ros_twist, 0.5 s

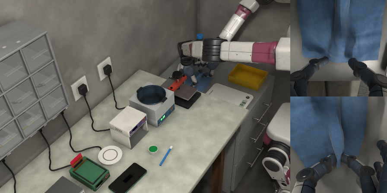R 687 -31 25, 41 -3 -91, 91 -7 41, 0, tips 0 -11 145, 23 77 145, 0 6 147, -23 77 145. L 701 110 33, 0 0 -100, -100 8 0, 36, tips 0 28 145, 23 -103 129, 0 -26 147, -23 -103 129. Camera -82 1340 1216, 50 -57 -65, -80 -60 -9

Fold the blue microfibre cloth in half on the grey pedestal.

right_twist: {linear: {x: 0.000, y: 0.000, z: 0.000}, angular: {x: 0.00, y: 0.00, z: 0.00}}
right_gripper: {position: 0.000}
right_thumb: {thumb_x: 0.000, thumb_y: 0.000, thumb_z: 0.000}
right_index: {index_x: 0.000, index_y: 0.000, index_z: 0.000}
right_middle: {middle_x: 0.000, middle_y: 0.000, middle_z: 0.000}
right_ring: {ring_x: 0.000, ring_y: 0.000, ring_z: 0.000}
left_twist: {linear: {x: -0.005, y: -0.002, z: -0.028}, angular: {x: 0.00, y: 0.00, z: 0.04}}
left_gripper: {position: 0.036}
left_thumb: {thumb_x: 0.000, thumb_y: 0.000, thumb_z: 0.000}
left_index: {index_x: 0.000, index_y: 0.000, index_z: 0.000}
left_middle: {middle_x: 0.000, middle_y: 0.000, middle_z: 0.000}
left_ring: {ring_x: 0.000, ring_y: 0.000, ring_z: 0.000}
